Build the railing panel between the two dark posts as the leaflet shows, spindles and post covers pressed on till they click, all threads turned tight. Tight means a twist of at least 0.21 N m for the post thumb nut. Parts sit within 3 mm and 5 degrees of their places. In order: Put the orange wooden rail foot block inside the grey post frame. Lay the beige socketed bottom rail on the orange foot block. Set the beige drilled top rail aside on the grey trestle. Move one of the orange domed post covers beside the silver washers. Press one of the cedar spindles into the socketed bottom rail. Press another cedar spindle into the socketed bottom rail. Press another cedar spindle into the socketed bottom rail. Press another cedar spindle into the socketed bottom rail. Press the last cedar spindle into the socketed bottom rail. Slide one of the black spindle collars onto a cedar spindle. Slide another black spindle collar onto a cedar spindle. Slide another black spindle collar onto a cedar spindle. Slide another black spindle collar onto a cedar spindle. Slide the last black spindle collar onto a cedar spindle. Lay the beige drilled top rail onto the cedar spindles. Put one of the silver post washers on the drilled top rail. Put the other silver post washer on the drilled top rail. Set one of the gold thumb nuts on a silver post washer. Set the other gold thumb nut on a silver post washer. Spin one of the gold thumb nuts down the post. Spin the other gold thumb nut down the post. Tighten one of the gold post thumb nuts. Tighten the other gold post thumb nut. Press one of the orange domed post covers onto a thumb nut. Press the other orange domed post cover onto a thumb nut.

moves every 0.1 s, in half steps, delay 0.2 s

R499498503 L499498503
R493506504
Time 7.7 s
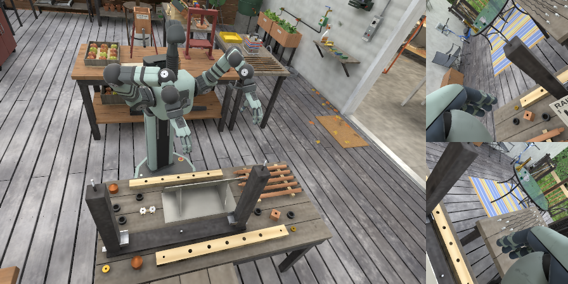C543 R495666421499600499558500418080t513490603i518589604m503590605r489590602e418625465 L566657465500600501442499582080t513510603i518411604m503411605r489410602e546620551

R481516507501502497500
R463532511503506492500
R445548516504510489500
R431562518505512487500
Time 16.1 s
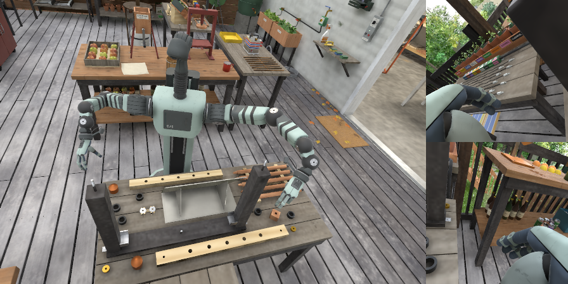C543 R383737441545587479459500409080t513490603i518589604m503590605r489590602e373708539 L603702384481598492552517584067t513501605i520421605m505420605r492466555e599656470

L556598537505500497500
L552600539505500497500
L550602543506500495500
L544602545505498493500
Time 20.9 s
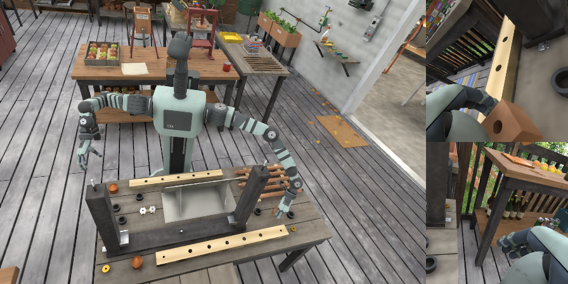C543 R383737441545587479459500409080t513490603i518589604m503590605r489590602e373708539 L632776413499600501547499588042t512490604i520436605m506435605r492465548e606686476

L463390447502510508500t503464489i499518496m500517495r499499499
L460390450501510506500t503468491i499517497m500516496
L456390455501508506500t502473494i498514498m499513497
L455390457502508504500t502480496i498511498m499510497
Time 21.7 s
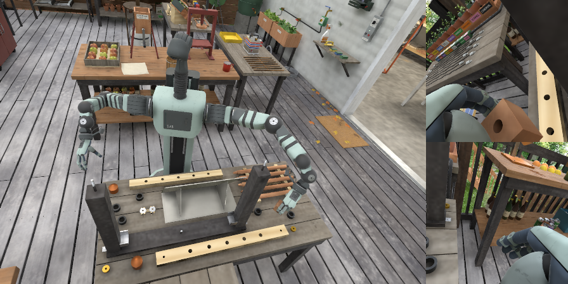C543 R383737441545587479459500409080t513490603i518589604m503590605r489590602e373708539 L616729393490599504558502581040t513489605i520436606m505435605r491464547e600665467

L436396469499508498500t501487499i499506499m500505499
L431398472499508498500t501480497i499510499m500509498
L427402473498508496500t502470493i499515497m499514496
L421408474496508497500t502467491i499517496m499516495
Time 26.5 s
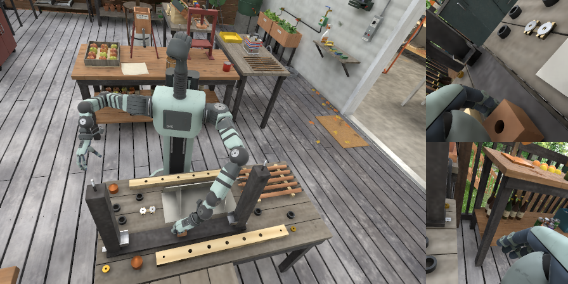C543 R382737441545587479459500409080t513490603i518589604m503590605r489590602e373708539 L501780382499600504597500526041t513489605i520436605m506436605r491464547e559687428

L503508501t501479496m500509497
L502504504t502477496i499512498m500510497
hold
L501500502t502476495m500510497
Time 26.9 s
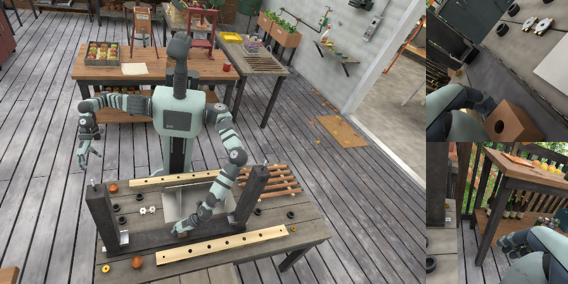C543 R382737441545587479459500409080t513490603i518589604m503590605r489590602e373708539 L501782381499600504597500526041t513489605i520436605m505436605r491464547e558689428

hold
L501500502
Lt500486498i499507499m500506499
L501498502t500498500i500501500m500501500
Lt500501500i500499500m500499500
L504498503
L504496503t501500500i500499500m500499500
L503490501t500501500i500499500m500499500
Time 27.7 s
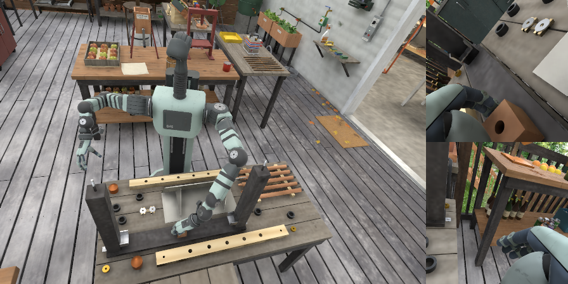C543 R382737441545587479459500409080t513490603i518589604m503590605r489590602e373708539 L501782382499600504597500526043t513491605i520435605m505435605r491464547e558689428

L501478502t500504500i500496500m500496500
L501458502t499507500i500492500m500492500r500501503
L496438500502500499500i500490500m500491500r501502505e510462502
L484418499505500497500t500503500i500493500m500493500r501502506e500450500
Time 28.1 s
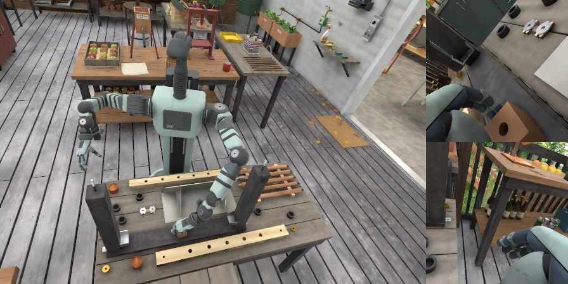C543 R382737441545587479459500409080t513490603i518589604m503590605r489590602e373708539 L501779382499600504597500526048t513493605i520432605m505432605r491464547e559687428

L467406501507500496500r500501505e486440498
L445404502508498494500r500500504e469440495
L427410509506494495500
L407422519503486496500
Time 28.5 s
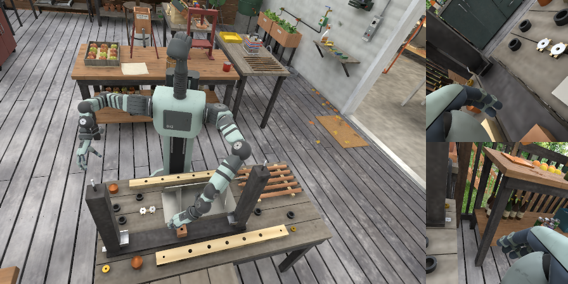C543 R382737441545587479459500409080t513490603i518589604m503590605r489590602e373708539 L496762382501600507597497526061t513498605i520424606m505424605r492466553e559677429

L399440534500478496500
L398454550498472496500
L403462565496468497500
L419470584496466497500e456472501
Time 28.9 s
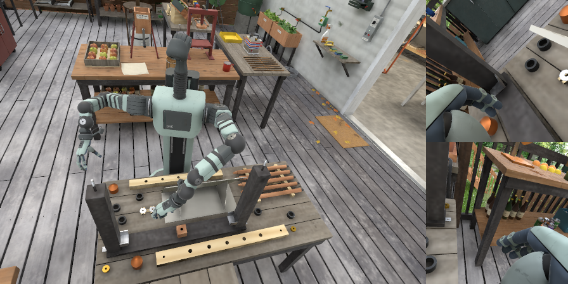C543 R382737441545587479459500409080t513490603i518589604m503590605r489590602e373708539 L480748385504599510594493535061t513498605i520424606m505424605r492466555e550666428

L440476600498464496500e462472505
L471486614501462497500e472472507
L501498617502462499500e479474508
L531510614502464499500e487478506
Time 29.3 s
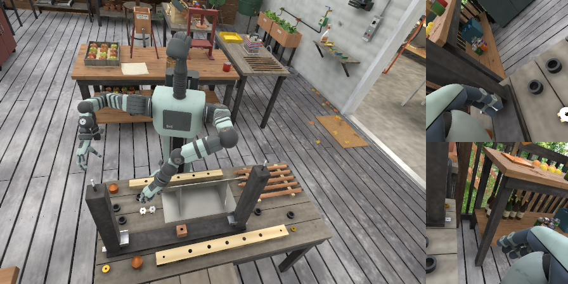C543 R382737441545587479459500409080t513490603i518589604m503590605r489590602e373708539 L462742402505600509582491556061t513498605i520424606m505424605r492466555e541660428

L553522608504466500500
L564530595505466502500
L564532578504470500500
L552528552504478500500
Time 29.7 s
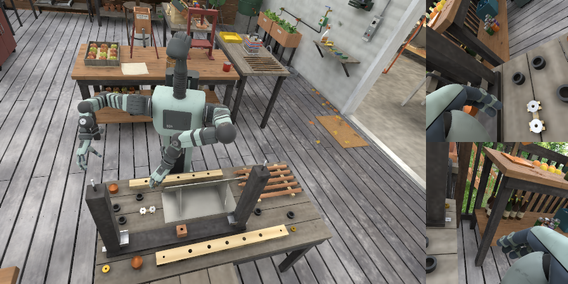C543 R382737441545587479459500409080t513490603i518589604m503590605r489590602e373708539 L469745428503599511562490577061t513498605i520424606m505424605r492466555e538655430

L535518530503486501500
L518510514
hold
hold
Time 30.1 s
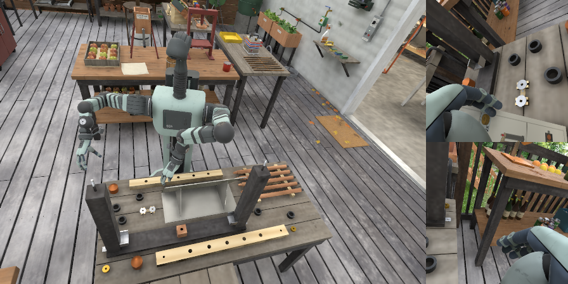C543 R382737441545587479459500409080t513490603i518589604m503590605r489590602e373708539 L478749437500599513551488585061t513498605i520424606m505424605r492466555e536655430

hold
R501496502 L501496502
R503486501e499488498 L501486502e500490500
R503470501e499472498 L501470502e500474500
R501454502e497458499 L501454502e500458500
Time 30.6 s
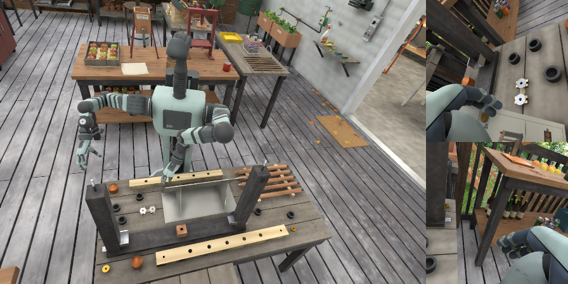C543 R382736441545587479459500409080t513490603i518589604m503590605r489590602e373708539 L478750438501599514551488585061t513498605i520424606m505424605r492466555e535655430

R502444504e496452497 L504444503e502448504
R502446504e497452499 L504448503e502450504
R503454501e499456498 L501456502e498456501
R503456501e499456498 L501458502e497458499
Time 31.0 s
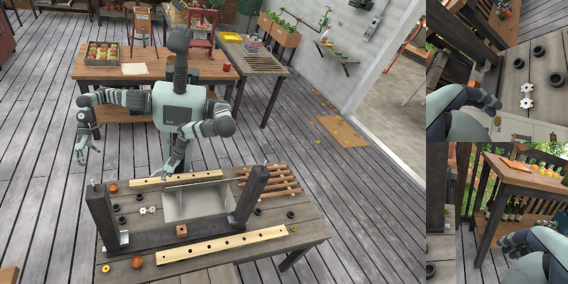C543 R382727441545587479459500409080t513490603i518589604m503590605r489590602e372700539 L478740438500599513551488585061t513498605i520424606m505424605r492466555e536647430

R503456501e500456500 L501458502e499458498
R501458502e500458500 L503458501e499460498
R501466502e503462501 L503466501e498466496
R502480504e503476501 L503480501e496480495
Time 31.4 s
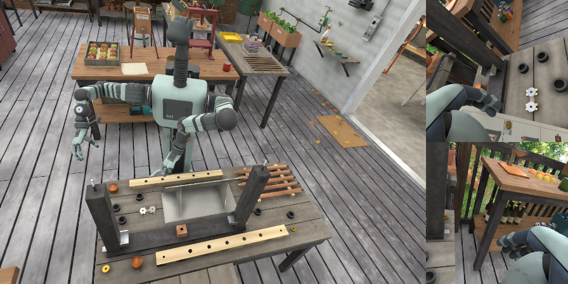C543 R382718441545587479459500409080t513490603i518589604m503590605r489590602e372691539 L478731438501599514551488585061t513498605i520424606m505424605r492466555e536637430

Le496494497
hold
R503498501 L501498502500500500500
hold
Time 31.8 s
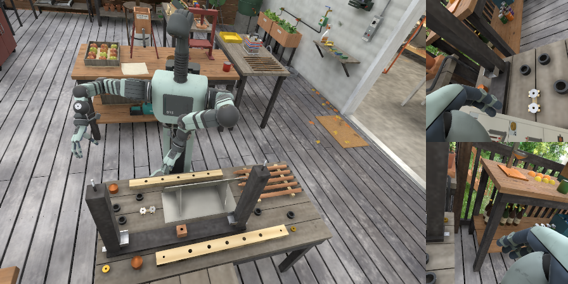C543 R382714441545587479459500409080t513490603i518589604m503590605r489590602e373686539 L478727437501599514551488585061t513498605i520424606m505424605r492466555e535633429

hold
B495502500
B485506500
B471512500
B459517500
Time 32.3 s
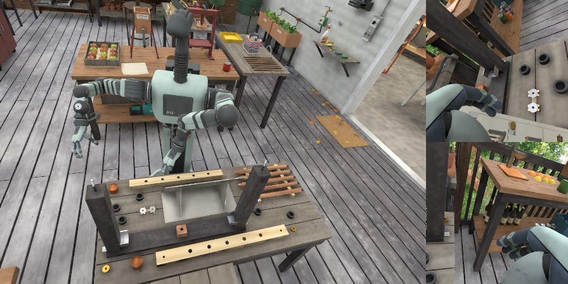C543 R383715442545587480459500409080t513490603i518589604m503590605r489590602e373686540 L478728438501599514551487585061t513498605i520424606m505424605r492466555e536633430

B450521499
B444523499
B442524499
B445523500
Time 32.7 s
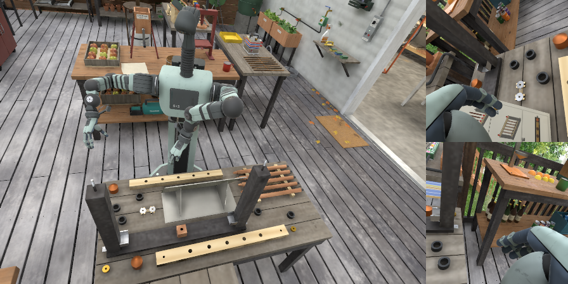C543 R390714461545587479458500409080t513490603i518589604m503590605r489590602e380686556 L486727457501599513551488585061t513498605i520424606m505424605r492466555e542632446

B452520500
B461516500
B473511500
B487505500
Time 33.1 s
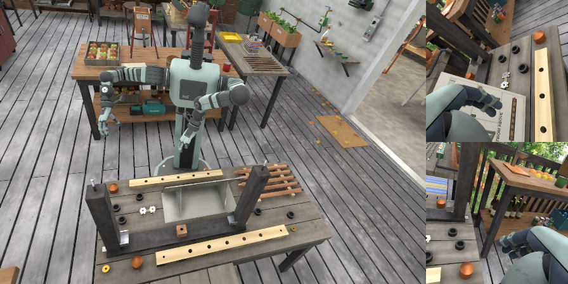C543 R400714483545587479458499409080t513490603i518589604m503590605r489590602e389686578 L495727479501599513551488585061t513498605i520424606m505424605r492466555e551633468

hold
hold
hold
hold
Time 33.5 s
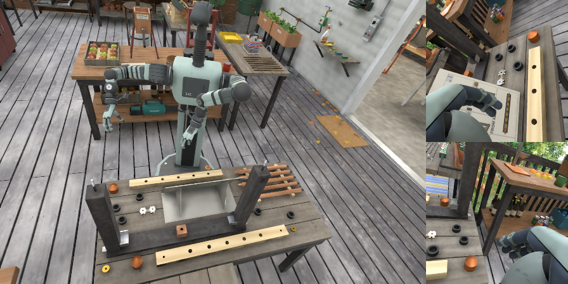C543 R401714488545587479458499409080t513490603i518589604m503590605r489590602e392686586 L497727484501599513551488585061t513498605i520424606m505424605r492466555e554633476

hold
hold
hold
hold
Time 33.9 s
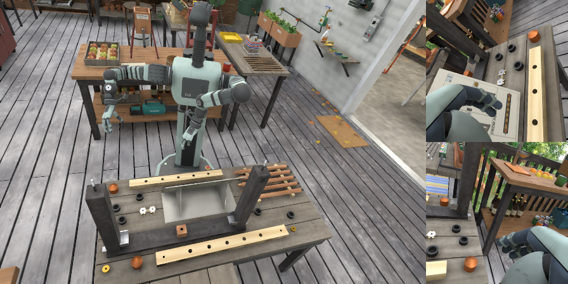C543 R401714487545587479458500409080t513490603i518589604m503590605r489590602e392686585 L497727484501599514551488585061t513498605i520424606m505424605r492466555e554632475

hold
hold
hold
Rr500497501
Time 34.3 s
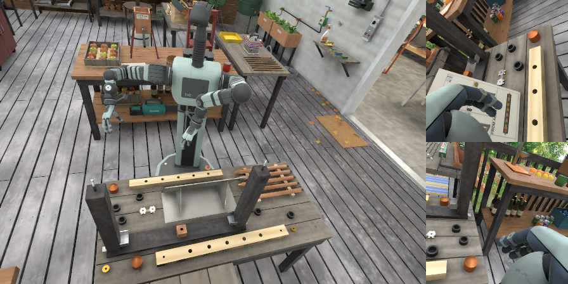C543 R401714487545587479458500409080t513490603i518589604m503590605r489590602e392686585 L497727483501599514551488585061t513498605i520424606m505424605r492466555e554633476

Ri501500500m501500500r500480500
Ri502500500r501451484
Rm502500500r502449462
Rr502466456
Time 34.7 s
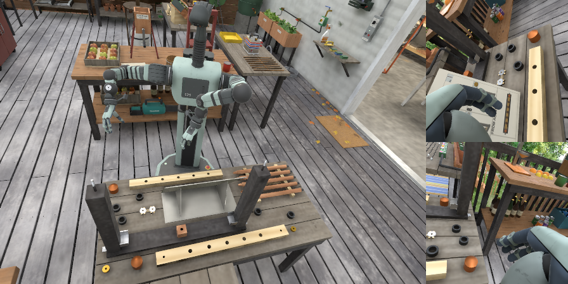C543 R401714487545587479458500409080t513490603i518589604m504590605r489578603e392686585 L497727484501599514551488585061t513498605i520424606m505424605r492466555e554633476

Rr501489471
Rr501498489
Rr500500495
R504502500t500502501i500495501m500498500r500501496 L504502500500498500500
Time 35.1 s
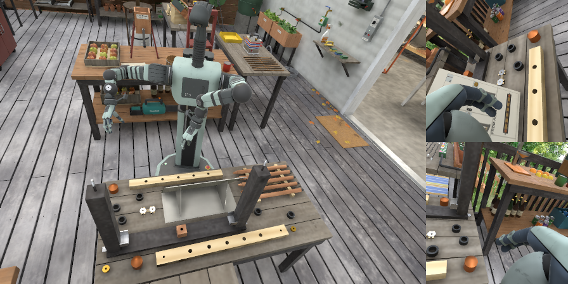C543 R401714487545587479458500409080t513489603i520589604m505590605r491533560e392686585 L497727484501599514551488585061t513498605i520424606m505424605r492466555e554633476

R515510495502496504500t500506501i500491501m500494500r500501497 L511514499500492500500t500494500i500503500m500503500
R529524486504490507500t500509501i500489501m500491500 L520530495502484499500t499500500i500499500m500501500
R547542473506482513500i500495500m500489500 L532550489504474498500t500501500i500499500m500499500
R563556465508476516500t500505500i500496500m500495500 L544566485505466496500t500502500i500499500m500499500
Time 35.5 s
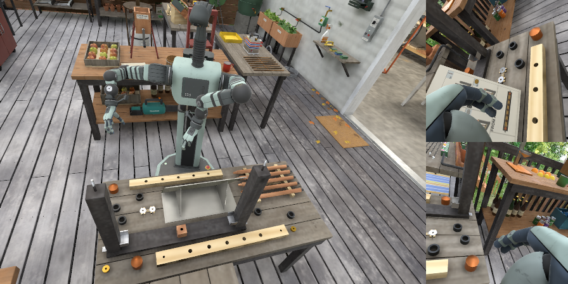C543 R403716487544588481460500408078t513493604i520582605m505586605r492534556e391686585 L498729483500599514548488587058t513495605i520425606m505425605r492466555e554633475

R571564459509474518500t500505500i500497500m500495500 L552578484505462496500
R572566460509474518500t500508501i500496500m500497500r500500499 L552580484505460496500e499568485
R571562463508474516500t500501500i501500500m500499500 L550578484505460496500e501564488
R565556468509478514500t500503500i500499500m500499500 L546568484505464496500e503556492
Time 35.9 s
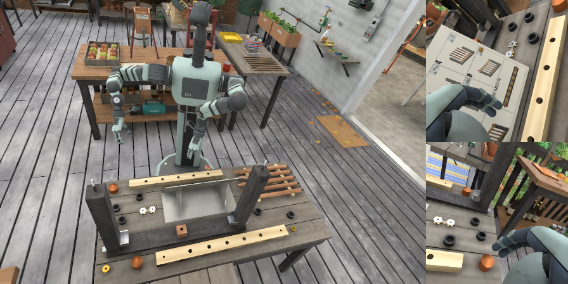C543 R415729479535593493476502403064t513501604i520576605m505578605r492534556e384684574 L507744480499598517524483596060t513497605i520424606m505424605r492466555e552642473

R550546475506482513500t500499500i500501500 L535554490503472496500
R538536482505486511500 L528542493502478499500
R533530486504488509500 L524536495502482499500
R532532484504488509500e510384351 L523538493501482497500
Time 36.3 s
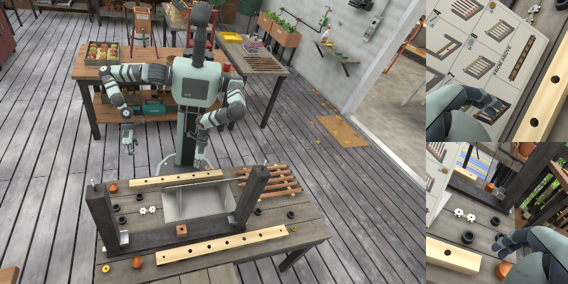C543 R427740472526597503491506401060t513503605i520576605m505576605r492534555e376674552 L515757477498598520500480598060t513497605i520424606m505424605r492466555e553654471

R537538480505486511500 L525544492503482496500
R548544475506482513500 L523548493504482498500
R555548471506480513500 L522550494502482499500
R560554468507478514500 L518550496502486499500
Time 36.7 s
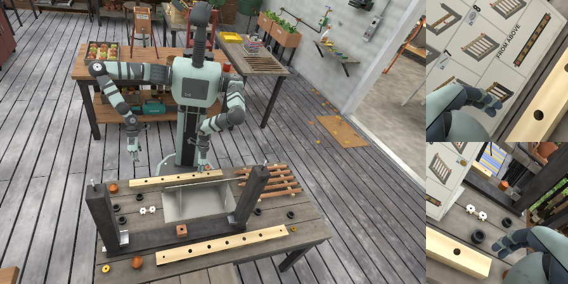C543 R432747469519598508498509400061t513503605i520576605m505576605r492534555e377653523 L519765475497598521489479597060t513497605i520424606m505424605r492466555e554661470

R562560468507478514500 L516548497502488499500
R562566468508476516500 L513540498500492500500
R560570468508476516500 L507528501
R551570473507480514500 L501514502
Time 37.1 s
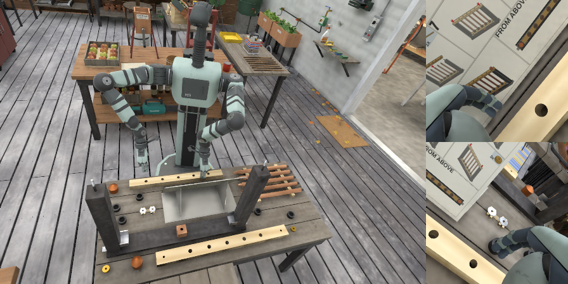C543 R446760462506598517514516402061t513503605i520576605m505576605r492534555e394652495 L523776474495597523477477594060t513497605i520424606m505424605r492466555e555669471

R539566479504486509500 L499504503500500500500
R523554489503492505500
R512536497502496504500
R504518500
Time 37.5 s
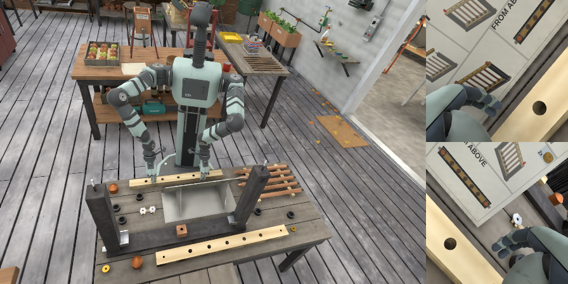C543 R455774457496598521524522405061t513503605i520576605m505576605r492534555e412662480 L523779474495597522476477594060t513497605i520424606m505424605r492466555e554672472

hold
hold
hold
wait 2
L503500501
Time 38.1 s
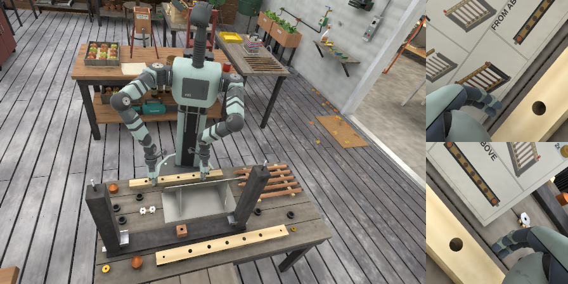C543 R456779456494597522526523406061t513503605i520576605m505576605r492534555e416666478 L523779474495597522476477594060t513497605i520424606m505424605r492466555e554672472

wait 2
R503504501e496508502 L503506505500498500500
R504514500 L504516507
R504530503498498501500 L502530508
R504538503 L502538508
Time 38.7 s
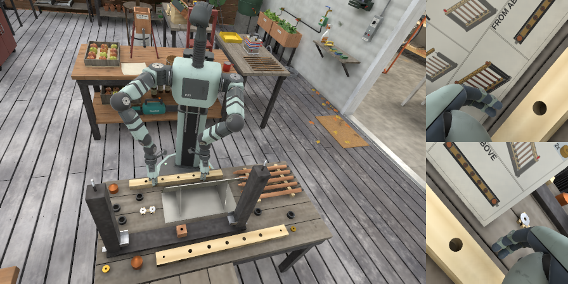C543 R457779456494597522526523406061t513503605i520576605m505576605r492534555e416666478 L524780474495597522476477594060t513497605i520424606m505424605r492466555e554673472

R500536504 L501536506
R499524503 L502526504
R501512502 L501512502
hold
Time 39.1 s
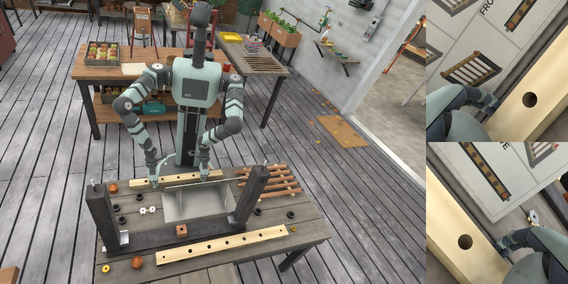C543 R457785456493597521526522406061t513503605i520576605m505576605r492534555e418672478 L524786475495597522475477594060t513497605i520424606m505424605r492466555e553678473

hold
R501498502
Ri500499500m500498500 Li500501500m500502500
Rt500503500i500495500m500495500 Lt500496500i500504500m500505500
Rt500507500i500492500m500492500 Lt500493500i500508500m500508500
Rt500510500i500490500m500490500 Lt500490500i500510500m500510500
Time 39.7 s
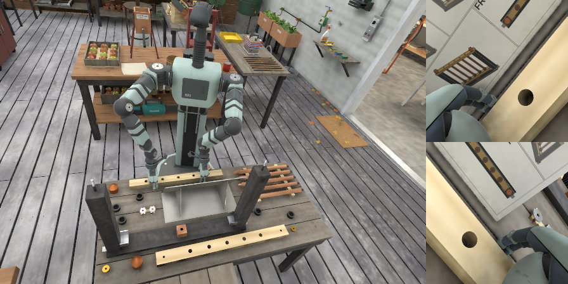C543 R457788456494598521527522406060t513503605i520576605m505576605r492534555e418674478 L524789475494597522476477594060t513497605i520424606m505425605r492466555e553680473

Rt500510500i500490500m500490500 Lt500490500i500511500m500505500
Rt500505500i500500499m500499500 L501500502t500496500i500504500m500505500
Rt500504499i500498499m500498499 Lm500503499
Rt501515498i499494499m500494498r500500498 Lt501486498i499505499m500507498r500500498
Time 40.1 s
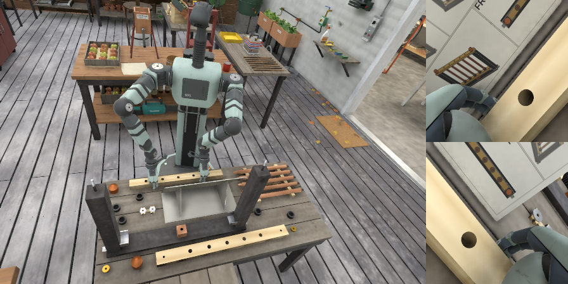C543 R457788456494598521526522406045t513510605i520567606m505567606r492534555e418674478 L524789475494597522476477594044t513490605i520433606m505433606r492466555e553680473

Rt501524495i499488499m500488497 Lt501475495i499510498m500511497
Rr500500498 Lt502473494i499511498m500512497r500500498
Rt502526494i499485498m499486496r500500498 Lt502473494i499514498m499514497r500500498
Rm499486496r500500498 Lr500500498
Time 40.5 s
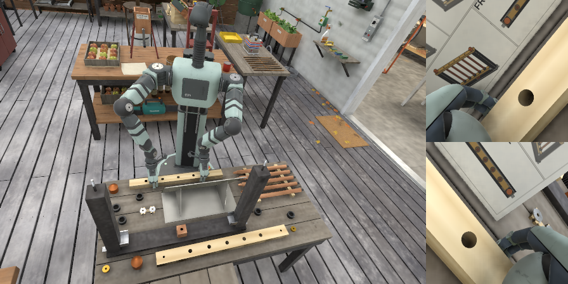C543 R457788456494598521526522406042t513511605i520566605m505566605r492534554e418674478 L524789475494597522476477594042t513489605i520434605m505434605r492466554e553680473

Rr500500498 Lm499514496r500500498
Rr500500498 Lr500500498
hold
Rr500500498 L501498502r500500498
R501490502 L501492502e509498500
R501480502 L501480502
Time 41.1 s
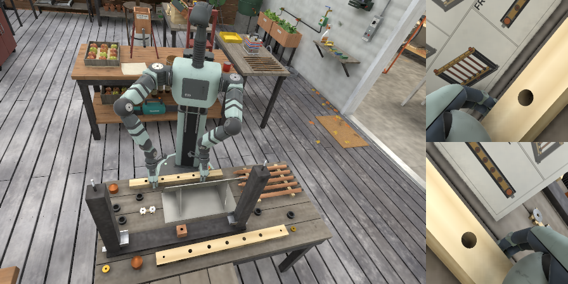C543 R457788456494598521527522406041t513511605i520565605m505565605r492534550e418674478 L524789475494597522476477594041t513489605i520435606m505435605r492466550e553680473

R503462501r500501498 L503464501r500499498
R504448500 L504448500
R508432498 L509432500500498500500
R511422495e484446503 L513424498
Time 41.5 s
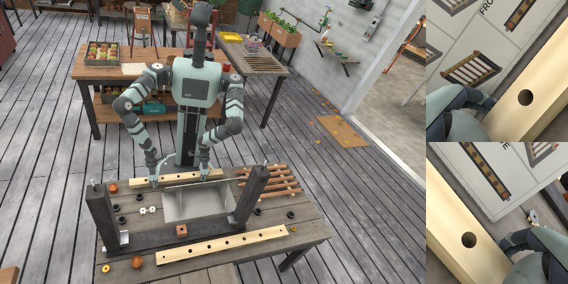C543 R457784456494598521527522406041t513511605i520566605m505565605r492534549e417670478 L524785475494597522476477594041t513489605i520435606m505435605r492465549e555677473

R520414490r500501499e490444503 L519416493
R526410490e501436502 L526412490
R531406487e511434499 L531406487
R537402484500500500500e518430500 L535402485
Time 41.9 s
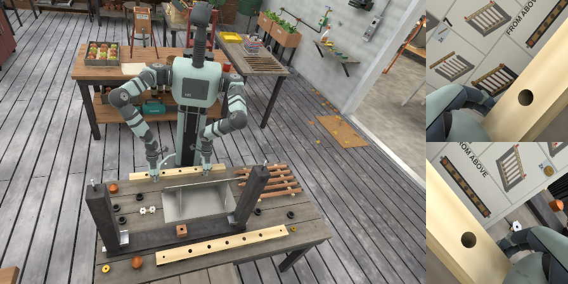C543 R459769455493598521527522406041t513511605i520566605m505565605r492535547e414659479 L526770474494597522475477594041t513489605i520435606m505435605r492465547e558665471

R540402485 L537402484
R539400483 L537402484
R539402483 L537402484e572420538
R540400483 L539402483
